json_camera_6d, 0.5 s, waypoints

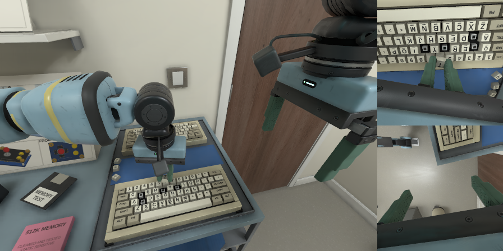R 175 32 253, 0 83 56, -22 -55 80, 110. L -63 134 396, 0 82 57, -100 -3 3, 17. Camera 401, 0 -82 -57
{"right": {"position": [0.175, 0.032, 0.253], "rotation": [-0.975, 0.125, -0.185, -0.224, -0.551, 0.804], "gripper": 0.110}, "left": {"position": [-0.063, 0.134, 0.396], "rotation": [-0.041, 0.570, -0.820, -0.999, -0.026, 0.031], "gripper": 0.017}}

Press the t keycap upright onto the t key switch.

{"right": {"position": [0.175, 0.032, 0.253], "rotation": [-0.975, 0.125, -0.185, -0.224, -0.551, 0.804], "gripper": 0.110}, "left": {"position": [-0.068, 0.151, 0.383], "rotation": [0.227, 0.556, -0.800, -0.974, 0.126, -0.189], "gripper": 0.010}}
